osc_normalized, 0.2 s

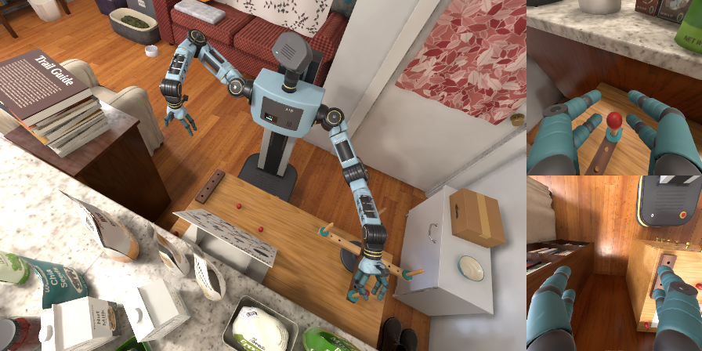R 323 -426 931, 0 0 -100, 0 100 0, 112, tips 19 -66 131, 19 66 131, -19 66 131, -19 -66 131. L 715 566 910, 77 30 -56, 37 -93 0, 34, tips 19 25 131, 19 -25 131, -19 -25 131, -19 25 131. Base. Camera 984 130 1831, -53 -9 -84, -35 93 12

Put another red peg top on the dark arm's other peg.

[0.000, 0.000, 0.000, 0.000, 0.000, 0.000, -1.00, 0.000, 0.000, 0.000, 0.000, 0.000, 0.000, 0.000, 0.000, 0.000, 0.000, 0.000, 0.000, -0.024, -0.041, 0.093, 0.000, 0.002, -0.027, 0.46, 0.000, 0.011, 0.003, 0.000, -0.024, 0.006, 0.000, -0.021, 0.003, 0.000, 0.025, 0.006, 0.000, 0.000, 0.000]
